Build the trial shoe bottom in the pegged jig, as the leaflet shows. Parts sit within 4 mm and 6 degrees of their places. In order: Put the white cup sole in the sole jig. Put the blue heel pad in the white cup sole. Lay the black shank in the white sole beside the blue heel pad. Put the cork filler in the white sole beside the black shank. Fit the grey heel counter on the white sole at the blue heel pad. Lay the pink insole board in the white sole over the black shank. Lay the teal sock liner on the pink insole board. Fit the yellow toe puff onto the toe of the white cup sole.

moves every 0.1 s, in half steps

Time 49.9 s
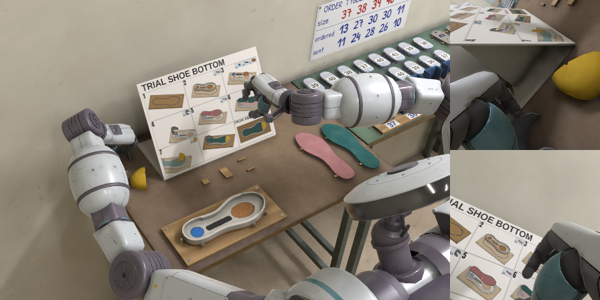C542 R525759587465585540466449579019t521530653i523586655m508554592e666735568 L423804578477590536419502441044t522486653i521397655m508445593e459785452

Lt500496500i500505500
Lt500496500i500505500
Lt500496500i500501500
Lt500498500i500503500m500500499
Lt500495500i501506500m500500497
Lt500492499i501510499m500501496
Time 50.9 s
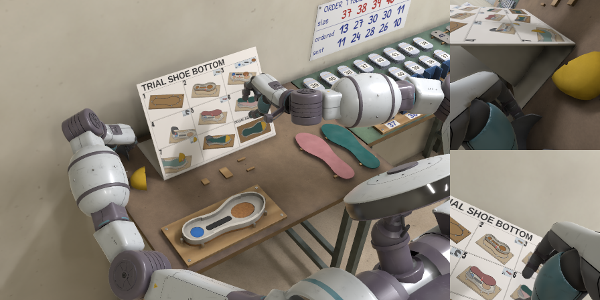C542 R525759587465585540466449579019t521530653i523586655m508554592e666735568 L423804578477590536419502441039t521483653i522402654m508446587e459785452

Lm500500496
L500498500
L500478498500496500500m500500496
L503454493498490500500
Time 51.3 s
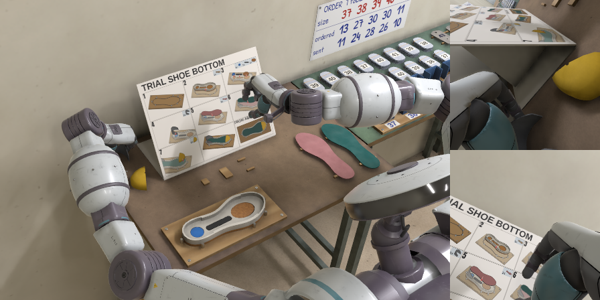C542 R525759587465585540466449579019t521530653i523586655m508554592e666735568 L423802578476591535420502441038t522483653i522402654m508446582e458785451

L516438467498474500500e473500454
L531436437498458498500m500499498
L543452413499446496500
L551472401499438494500
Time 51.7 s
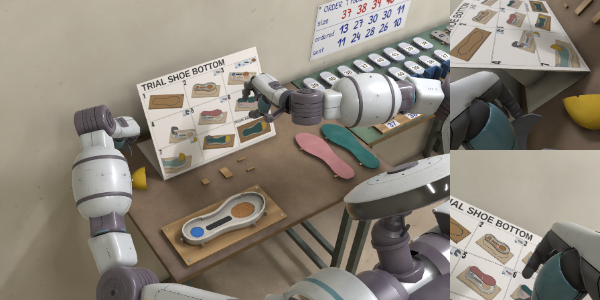C542 R525759587465585540466449579019t521530653i523586655m508554592e666735568 L429790567468591526439501421039t522483653i522402654m508445579e452788437

L559492398499432494500
L563496399499428494500
R500500500 L570500402499426494500
L574498405499424494500
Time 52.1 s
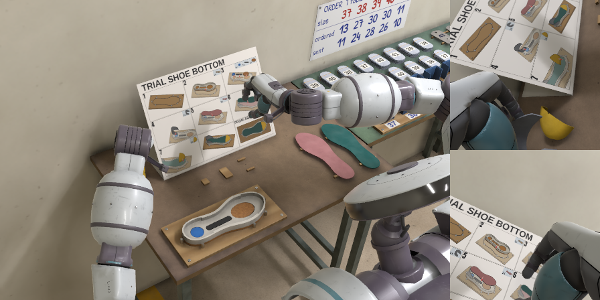C542 R525759587465585540466449579019t521530653i523586655m508554592e666735568 L440789547463592511479503402039t522483653i522402654m508445579e448795418

L581498408499424494500
L588498411499424494500
L591498417499432496500e506504521
L585498430498446498500e493474518
